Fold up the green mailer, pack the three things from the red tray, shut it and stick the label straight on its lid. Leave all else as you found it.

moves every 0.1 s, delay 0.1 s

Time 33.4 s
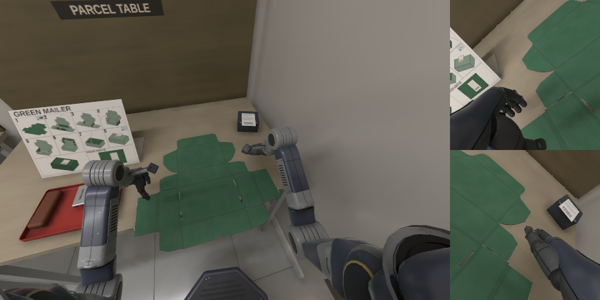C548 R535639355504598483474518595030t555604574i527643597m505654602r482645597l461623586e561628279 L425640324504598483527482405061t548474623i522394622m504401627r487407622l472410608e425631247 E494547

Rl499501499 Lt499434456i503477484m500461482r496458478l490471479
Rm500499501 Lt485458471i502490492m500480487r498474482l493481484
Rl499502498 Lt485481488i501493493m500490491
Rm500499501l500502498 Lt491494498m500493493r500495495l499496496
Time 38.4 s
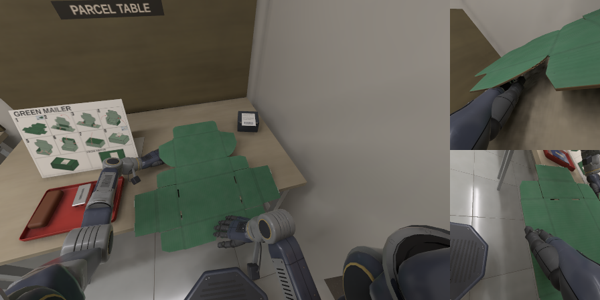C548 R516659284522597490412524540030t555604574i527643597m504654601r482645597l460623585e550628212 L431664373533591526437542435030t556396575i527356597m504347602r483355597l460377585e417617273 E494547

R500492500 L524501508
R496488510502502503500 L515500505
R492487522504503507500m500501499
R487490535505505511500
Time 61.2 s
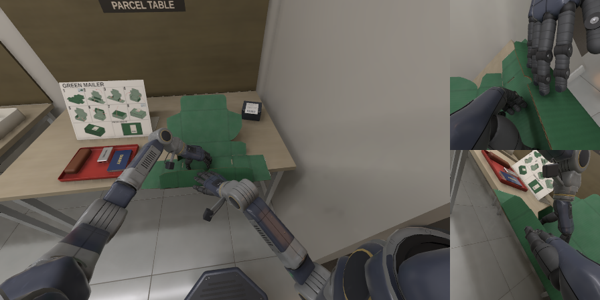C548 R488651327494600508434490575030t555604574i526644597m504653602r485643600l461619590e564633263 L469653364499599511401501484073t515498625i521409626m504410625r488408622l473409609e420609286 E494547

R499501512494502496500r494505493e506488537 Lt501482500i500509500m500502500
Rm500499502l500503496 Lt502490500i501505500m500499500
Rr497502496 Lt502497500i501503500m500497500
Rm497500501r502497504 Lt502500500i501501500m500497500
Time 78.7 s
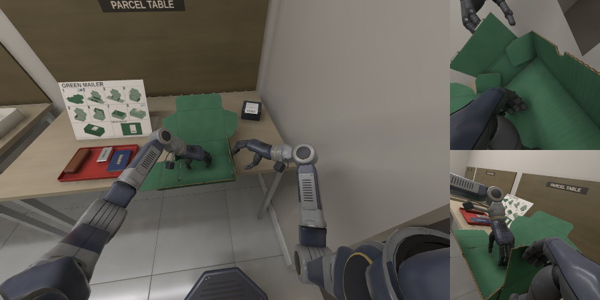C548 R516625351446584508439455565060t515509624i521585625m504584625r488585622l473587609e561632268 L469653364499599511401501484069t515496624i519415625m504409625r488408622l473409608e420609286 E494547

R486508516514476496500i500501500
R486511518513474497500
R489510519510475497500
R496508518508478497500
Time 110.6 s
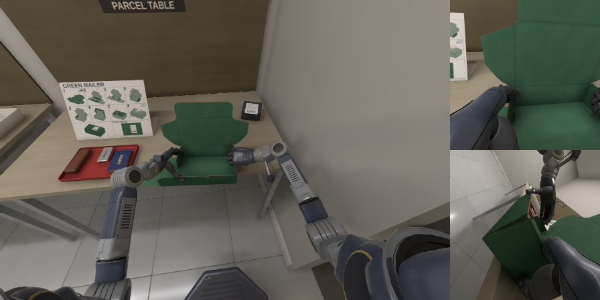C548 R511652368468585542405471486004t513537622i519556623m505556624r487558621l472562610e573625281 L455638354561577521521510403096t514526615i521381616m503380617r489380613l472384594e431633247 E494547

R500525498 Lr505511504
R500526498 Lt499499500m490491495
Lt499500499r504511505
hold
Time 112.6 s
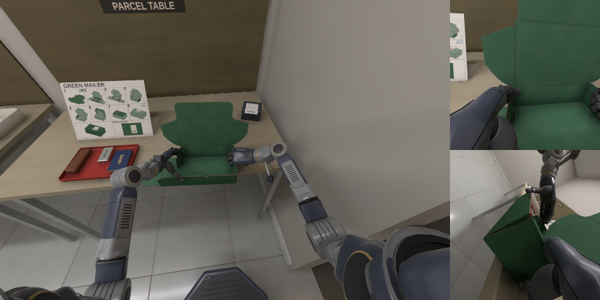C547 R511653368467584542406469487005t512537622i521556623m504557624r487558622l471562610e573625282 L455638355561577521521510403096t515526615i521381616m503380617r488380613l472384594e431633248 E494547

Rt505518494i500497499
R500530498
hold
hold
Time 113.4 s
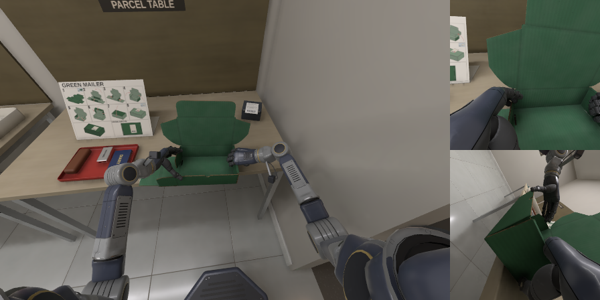C548 R512652366465585540406468485004t511539622i520558623m503558625r488559622l471562610e574624279 L453630351561577519520509402096t515526615i521392623m504390624r487390620l472395602e428632247 E494547

R501498497502496502500 L486480472503516508500i500513502m500513501r500513501e485495498
R499496503502495502500 L489491463505525513500i500509501m500512501r500512500
R499496507502495501500t505523490i500489496m501492497r500497499l500499500 L491498460506530516500i500505500m500512500r500512500
R499498506501496500500t504521491m501493497 L492501459506532516500i500505500m500505500r500506500l501505502
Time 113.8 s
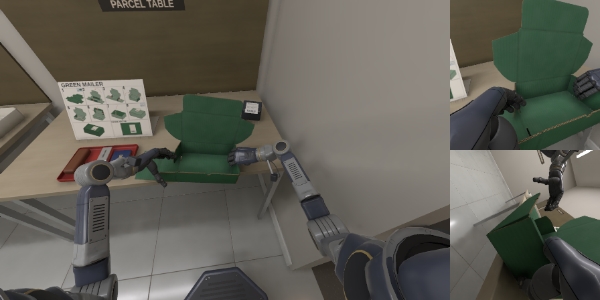C548 R512651367461584539408467478004t513539622i520559624m504558625r488558622l472560609e574623283 L447625337550586506485516402096t515526615i521405625m504406626r488406621l472403606e423631246 E494547

R499499503501498499500t504519493i500491497m501494498 L492502458507532517500t500502499m500504500r500504500
R499499500501499499500t502514495i500494498m500496498r500498499 L493502457507532517500t500499500i500501500m500501500l500504502
R500498499501500499500t501505498i500498499m500498499r500499500l500499500 L493501456506533517500t500490505i500506501m500504500
R500498498501500498500t500500499i500501500m499500500r500501500l500501500 L493502459505531516500t500497502i500502500m500500499
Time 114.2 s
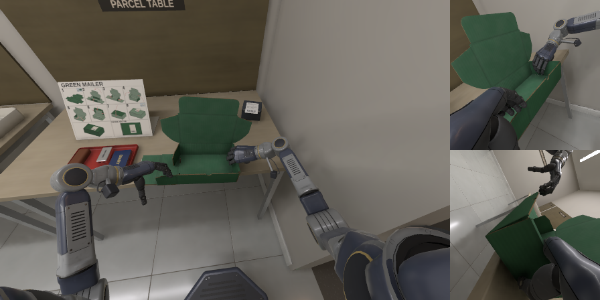C548 R511651368462584539408469476005t513538623i521559624m504558625r488558622l472560609e574621285 L443626318527596497437515423096t515523617i521410626m504410625r488410621l472408608e419630243 E494547

R499499498t500499500i500502500m500502500r500502500l500502500 L496502474503520510500t500491505m500499500
R499499499500500499500t500501500i500501500m500501500r500501500l500501500 L499501490501508504500
R499498499500500499500t501501499i500502500m500502500r500502500l500501500 Lt500493504
R499496499500500498500t501500499i500504500m500504500r500504500l499503500 Lt500491503
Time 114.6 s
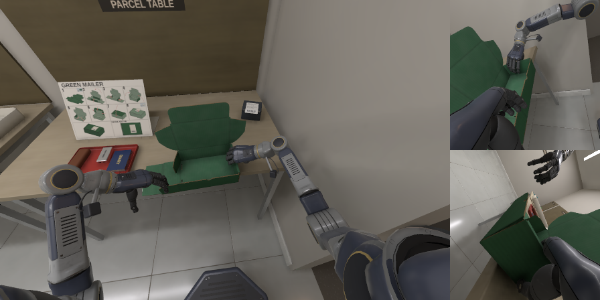C548 R511650368464585539407472476011t512533624i521560624m504559625r488560622l472563610e574621285 L441626311517599496423510437090t515515622i521411625m504409625r488410621l472408608e418629242 E494547

R499490498499500497500t502487500i499517501m500514500r500510500l500515499 Lt500488503
R498482497498500495500t503478500i499523501m500516500r500515500l499517500 Lt500489502
R498472496497499493500t502483501i500514501m500514500l500513500 Lt500488500
R496464496496499491500t501497500i501498500m500503500r500505500l501501500 Lt500490502i500506500m500504500
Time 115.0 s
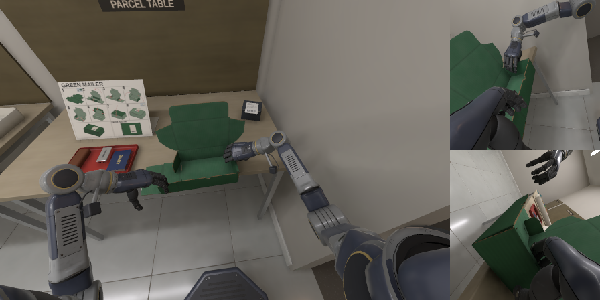C548 R510642367471588537405479476048t515516624i520581625m504576625r488575622l471580610e576618288 L441626311517598496423510437075t515501625i521411625m504409625r488410621l472408608e417629242 E494547

R490464497493500489500t500495501i501501500m500507500r500509500l501505500 L500500499t500500499i500499500m500501500
R482468498490503488500t500487500i500512500m500514500r500515500l501510499e497470533 Lt500499500i501500500
R467482501486508488500t500486500m500514500r500515500l501511499e484469536 Lt500488499i500505500m500502499e497499498
R456499503483512489500e470472533 Lt500499500i500499500m500499500
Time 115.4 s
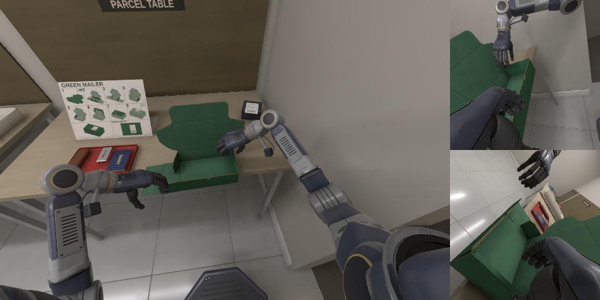C548 R502630366489597523402493483069t515505624i521589625m503589625r488589622l472590609e573606302 L441626311517598496423510437066t515494625i521414626m504411625r488410621l472408608e417629242 E494547

R462516503487510492500t500497500l500503499 Lt500502499m500499500
R475529502493506496500i500501500l500502499
R486536500
R492537499500501500500
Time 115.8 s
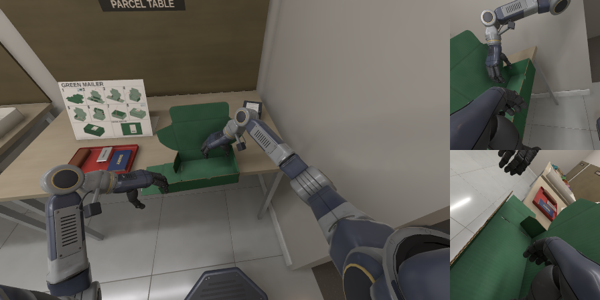C548 R490641367499599510400499494075t515502624i521592625m503591625r488592622l473593608e563604307 L441627311517598496423510437070t515496624i521411626m504410625r488410621l472408608e417629242 E494547

R495531499
R497523499
R499516499
R500512499
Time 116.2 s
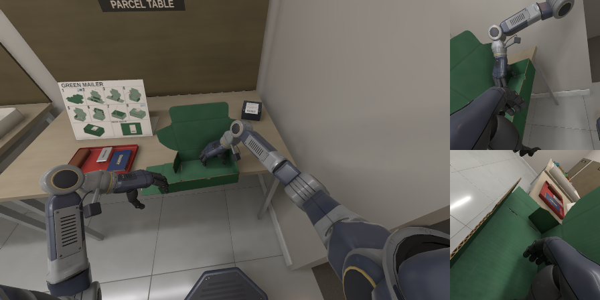C548 R488653367499599510400500494075t515502624i521592625m503591625r488592622l473593607e560607305 L441627311517598496423510436070t515496624i521411626m504410625r488410621l472408608e417629242 E494547

R501510499
R501511499
R502512499
hold
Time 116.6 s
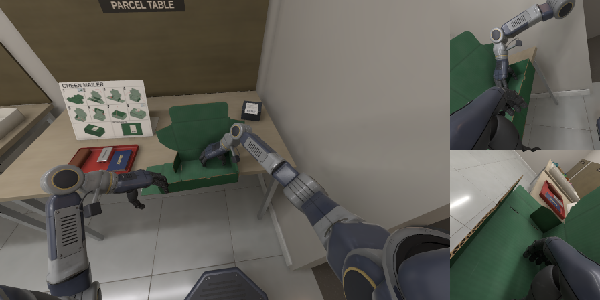C548 R487654368498599511400499494075t514501624i521591625m503591625r488592622l473593607e559607306 L441627311517598496423510436070t515496624i521411626m504410625r488410621l472408608e417629243 E494547

hold
Rt501501501i500502500
hold
hold
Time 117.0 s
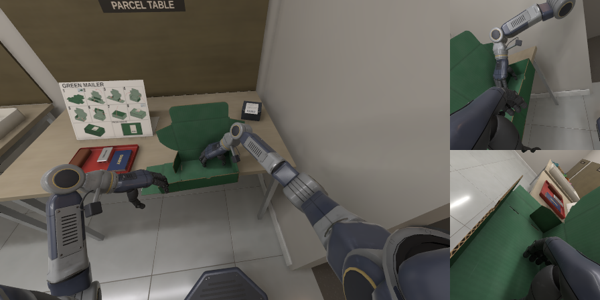C548 R487654368498599511400499494075t515501624i521591625m503591625r488592622l473593607e559607306 L441627312517598496423510437070t515496624i521411626m504410625r488410621l472408608e417629243 E494547

R502512499
L501500502
Ri500503500
hold
hold
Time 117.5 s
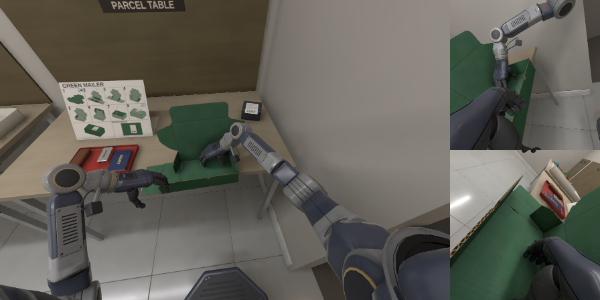C548 R487654368498599511400499494075t515501625i521591625m503591625r488592622l473593607e559607306 L441627312517598496423510437070t515496624i521411626m504410625r488410621l472408608e417629243 E494547

L491499521498496500500
L482499543495491501500
Rt501501500i500503500 L479499551494490501500
L480500551494490501500
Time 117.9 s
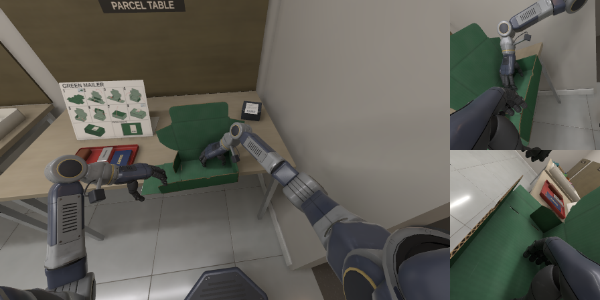C548 R487654368498599511400499494075t515502625i521591625m503591625r488592622l473593607e559607306 L436627324517598492429506430070t515496624i521411626m504410625r488410621l472409608e408622253 E494547

Ri500504500 L482502548495490501500
L484505544496491501500
L488513536497493501500e494485520
Ri500504500 L493521529497495501500e498492514
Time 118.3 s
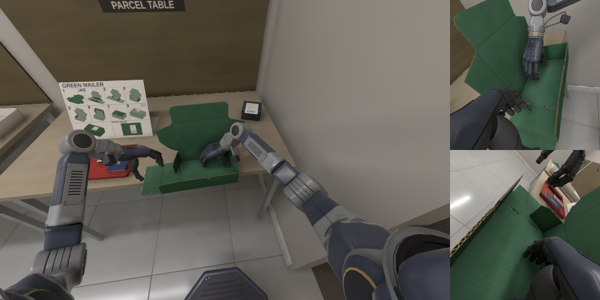C548 R487654368498599511400499494074t515502624i521591626m503591625r488592622l473593607e559607306 L428628343517598487439500421070t515496624i521411626m504410625r488410621l472409608e404614265 E494547

L499529521499497501500e504500508
Rt500502500 L504534515500498500500
Ri499505500 L508533510
L512527506501498501500
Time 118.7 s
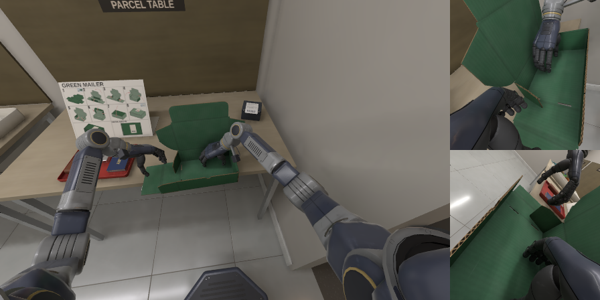C548 R488653368498599511400499494074t515502624i521591626m503591625r488592622l473593607e559607306 L428641352518597485442498418070t515496624i521411626m504410625r488410621l472409608e406615267 E494547

L519517502503495501500
L524509498504491501500
Ri500503499 L525505495505486502500
L523502494505484502500
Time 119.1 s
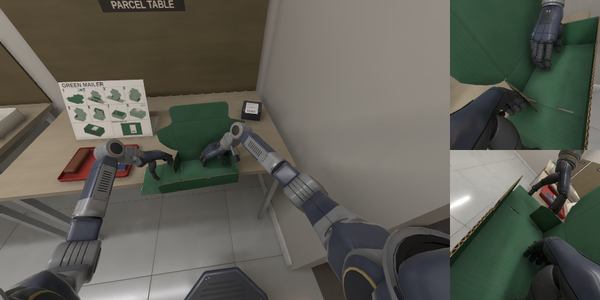C548 R488653368498599511400499494075t515502624i521593626m503591625r488592622l473593607e559607306 L437648352517598491451500413070t515496624i521411626m504410625r488410621l472409608e413622261 E494547

Ri500502499 L510496497503492501500
L495489499500502500500
L486479497498508499500
Rt500502501i501501500 L485469491498512498500
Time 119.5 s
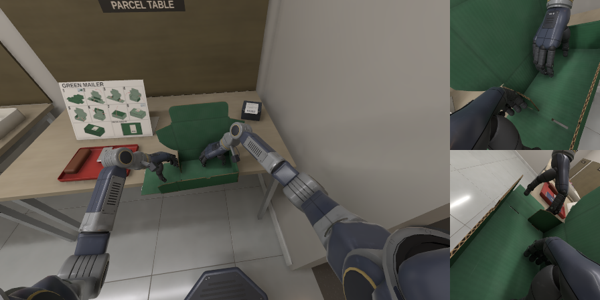C548 R487653368499599511400499494076t515502624i521593625m503591625r488592622l473593607e559607306 L439644351517599495458503409070t515496624i521411626m504410625r488410621l472409608e413622260 E494547

Rt500502501 L493462480499511498500e483488503
Ri501501500 L502460469501509499500
Ri500501500 L506471457502510500500
L509485449503511499500
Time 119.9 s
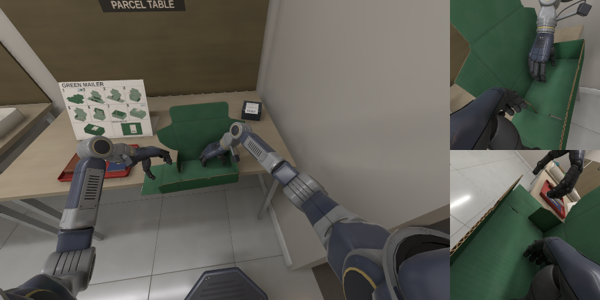C548 R488653368499599511400499494076t515501625i521593625m503591625r488592622l473593607e559607306 L437628340517598493444504417070t515496624i521411626m504410625r488410621l472409608e409621257 E494547

L510495445503511499500
Ri501500500 L510501444503512499500
L509510452503510500500
Rt500503500 L507520463502508500500
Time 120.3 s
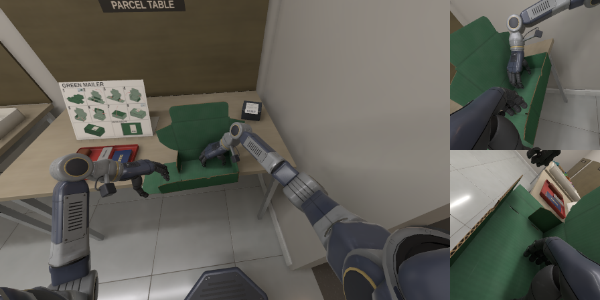C548 R487653368499599511400500494076t515501625i521593625m503591625r488592622l473593607e559607306 L441627317517598497431509428070t515496624i521411626m504410625r488410621l472409608e419630243 E494547

L505531477500505499500
Ri501499501 L503539490500503499500
L500541499
Rt500503501 L496536504
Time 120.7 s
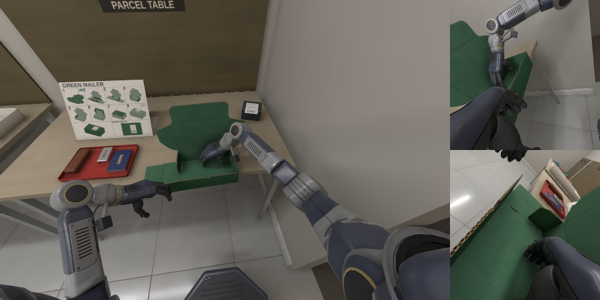C548 R487653368499599511400499495076t515501624i521593625m503591625r488592622l473593607e559607306 L442641308518598497427512433070t515496624i521411626m504410625r488410621l472409608e435635234 E494547

L490522512e492498500
Ri500498501 L484508519
L481501522
Ri500499500 L484499523
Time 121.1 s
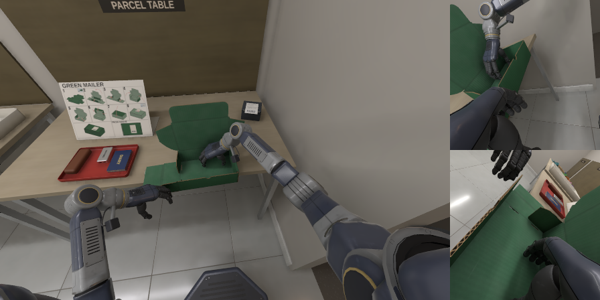C548 R487653368498599511400499494076t515501625i521592626m503591625r488592622l473593607e559607306 L437649314518598497426511433070t515496624i521411626m504410625r488410621l472409608e427633237 E494547

Rt500509500i500496500m501498500 L489498526
Rt501519500i500491500m501495500 L494498528
Rt501526499i500487501m500494500 L500499528
Rt501521500i500488501m500497500 L506499527
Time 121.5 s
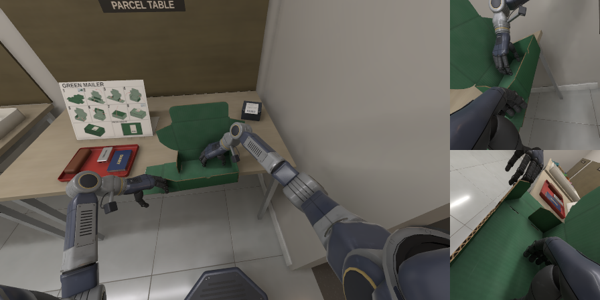C548 R488654368499599511400499494073t515502625i521593625m504588625r488592622l473593607e559607306 L433649326518598497426511433070t515496624i521411626m504410625r488411621l472409609e417629245 E494547

Rt501514500i500491500m500501500 L511499526
Rt501506500i500495500m500503500 L516501524
Rt501501500i500498500m500503500 L520503519
Rt501498500m500502500 L524504514
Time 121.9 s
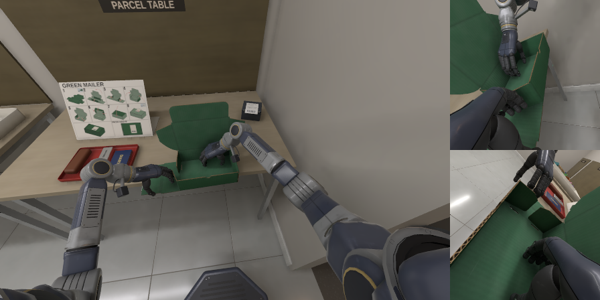C548 R487653368499599511400500494063t514511625i520589625m504588625r488592622l473593607e559607306 L438649336518598497426511433070t515496624i521411626m504411625r488410621l472409609e415626252 E494547

Rt501496500i500501500m500502500 L526506508
Rt501496500 L526507502e505503500
Rt501495500i501502500 L523505497i500498499
Rt501495500m500501500 L519503494
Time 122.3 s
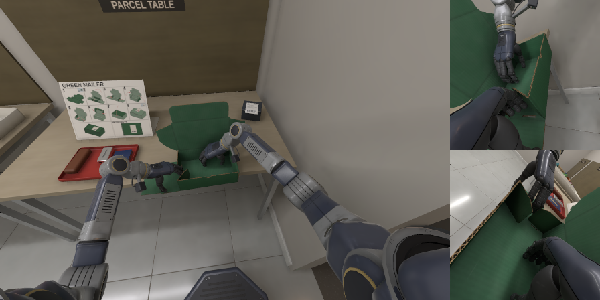C548 R487653368499599511400499494064t514510624i520588625m504590625r488592622l473593607e559607306 L449651339518598497426511433070t515496624i521412626m504410625r488410621l472409609e417627252 E494547

Rt501494500 L517502493
L515501493i501498500
Ri500503500 L510500495
Li501499501
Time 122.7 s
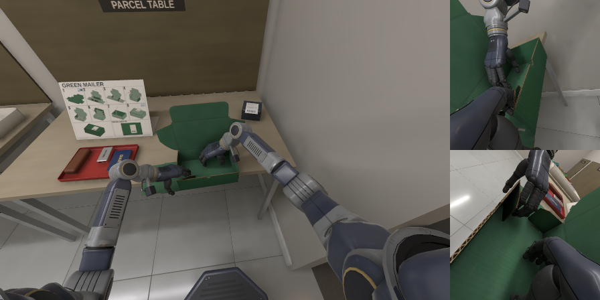C548 R487653368498599511400499494065t514510624i521588625m504591625r488592622l473593607e559607306 L456652336518598497427511433071t515496624i521410625m504410625r488410621l472409609e420629250 E494547

hold
hold
Rt501493500 Li500501500
Ri501503500
hold
L500501500i500501500
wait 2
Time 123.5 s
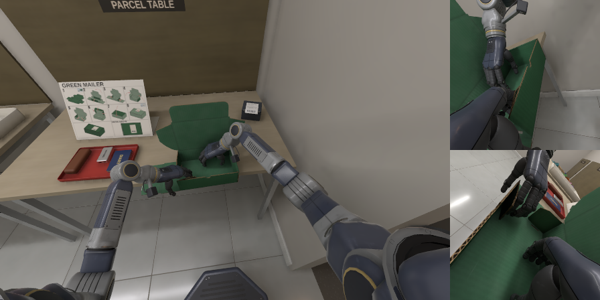C548 R487653368498599511400499494065t514510624i520588625m504591625r488592622l473593607e559607306 L456652336518598497427511433071t515496624i521410625m504410625r488410621l472409609e420629250 E494547

Li500501500
hold
L497493504i500502500
L490481512
L487469512499499499500t500495500i500505500m500505500r500505500l500504501
L489462503499497497500t500494500i500502500m500501500
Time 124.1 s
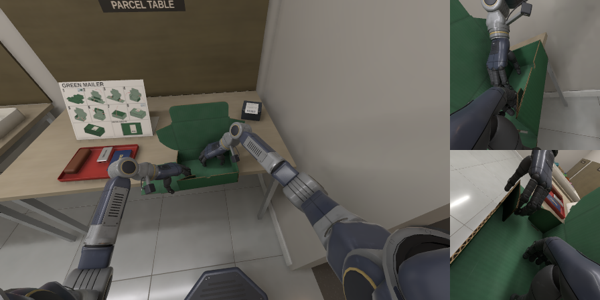C548 R487653368498599511400499494065t514510624i520588625m504591625r488592622l473593607e559607306 L453646339518598497427511433070t515496624i521412625m504411625r488410621l472409609e416626255 E494547

L487469490498490492500t500484500i500506500m500504500l500503500
L478489477496481485500t501475497i500512499m500507499
L472504469494475480500t500502500i500501500m500503500
L470510466493473478500
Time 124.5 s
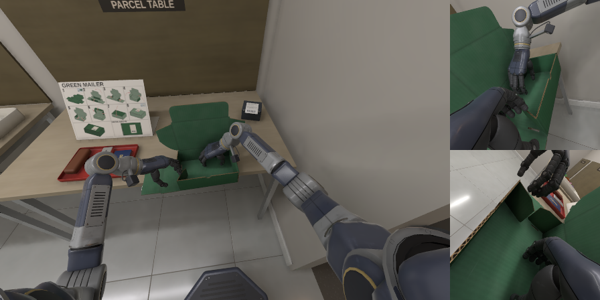C548 R487653368498599511400499494065t514509624i521588625m504591625r488592622l473593607e559607306 L445637332535594498445519419041t516476623i521422625m504418625r488415621l472413609e422631244 E494547

L469515467493472478500t499514501
L469522469493472478500i500498500m500499500
L469531471494473478500
L469540475494473479500
